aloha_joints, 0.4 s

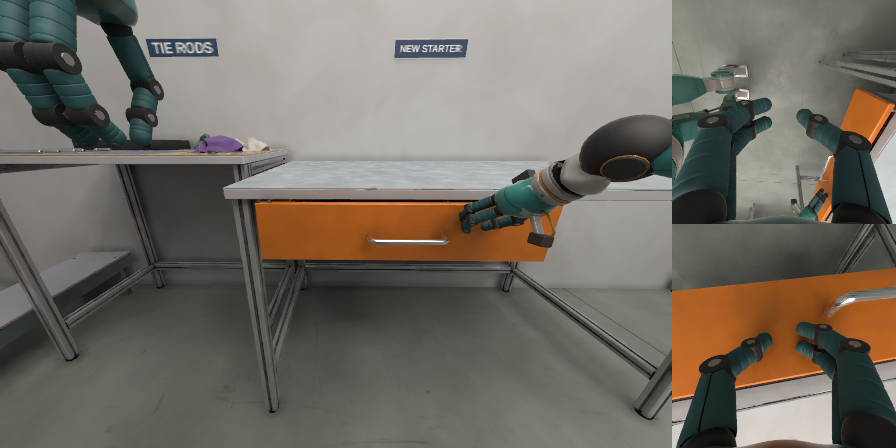R joints 52 73 -31 112 36 -48 -32, 624 -299 87, 74 13 -66, -7 99 13, 26, tips 0 -22 146, 12 21 147, -12 21 146. L joints 117 82 -63 128 -72 95 77, 404 199 261, 0 0 -100, 100 3 0, 27, tips 0 23 145, 12 -22 147, -12 -21 147. Torso joints 332. Base. Head 0 20. Camera 181 0 250, 94 0 -34, 0 -100 0
[2.041, 1.429, -1.107, 2.232, -1.249, 1.665, 1.342, 0.22, 0.000, 0.023, 0.145, 0.012, -0.022, 0.147, -0.012, -0.021, 0.147, 0.905, 1.280, -0.547, 1.948, 0.625, -0.846, -0.560, 0.21, 0.000, -0.022, 0.146, 0.012, 0.021, 0.147, -0.012, 0.021, 0.146, 0.332, 0.000, 0.000, 0.000, 0.001, 0.349]

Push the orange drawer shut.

[2.041, 1.429, -1.107, 2.230, -1.249, 1.664, 1.340, 0.21, 0.000, 0.023, 0.146, 0.012, -0.022, 0.147, -0.012, -0.021, 0.147, 0.929, 1.266, -0.558, 1.921, 0.634, -0.846, -0.578, 0.22, 0.000, -0.022, 0.146, 0.012, 0.022, 0.147, -0.012, 0.026, 0.148, 0.332, 0.000, 0.000, 0.000, 0.001, 0.348]
